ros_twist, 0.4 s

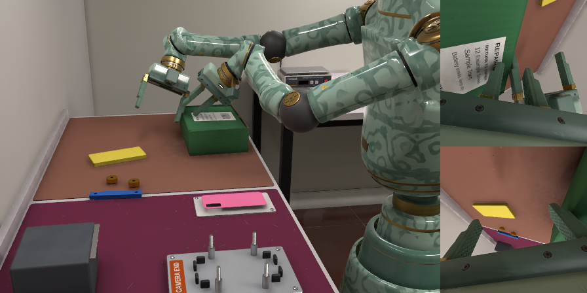R 694 -115 83, 25 56 -79, -88 -21 -43, 105. L 601 -117 96, 74 -11 -67, 67 13 73, 30. Base. Camera 501 1217 487, 2 -93 -36, -100 -2 0

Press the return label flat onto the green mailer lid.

right_twist: {linear: {x: 0.010, y: -0.007, z: 0.015}, angular: {x: 0.00, y: 0.00, z: 0.00}}
right_gripper: {position: 0.105}
left_twist: {linear: {x: -0.006, y: 0.000, z: 0.022}, angular: {x: 0.00, y: 0.00, z: 0.00}}
left_gripper: {position: 0.030}
cmd_vel: {linear: {x: 0.000, y: 0.000}, angular: {z: 0.000}}
